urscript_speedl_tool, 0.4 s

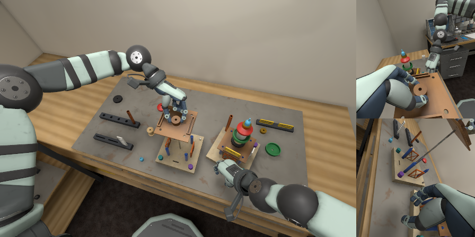R 109 583 143, 0 100 0, -44 0 90, 32, tips 13 17 105, 20 62 105, 5 62 105, -8 34 55. L -36 419 276, -2 81 -58, -100 -2 1, 13, tips 12 -22 105, 13 -57 105, 5 -38 53, -8 -36 47. Base. Camera 675, -6 83 55, 100 7 0

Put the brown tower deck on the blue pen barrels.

speedl(in_tool([0.000, 0.000, 0.000, 0.00, 0.00, 0.00]), a=5) # right
rq_move(154) # right
set_thumb([0.000, 0.000, 0.000]) # right
set_index([0.000, 0.000, 0.000]) # right
set_middle([0.000, 0.000, 0.000]) # right
set_ring([0.000, 0.000, 0.000]) # right
speedl(in_tool([-0.019, -0.002, 0.024, 0.00, 0.00, 0.00]), a=5) # left
rq_move(255) # left
set_thumb([0.000, 0.000, 0.000]) # left
set_index([0.000, 0.000, 0.000]) # left
set_middle([0.000, 0.000, 0.000]) # left
set_ring([0.000, 0.000, 0.000]) # left
set_base([0.000, 0.000, 0.000])
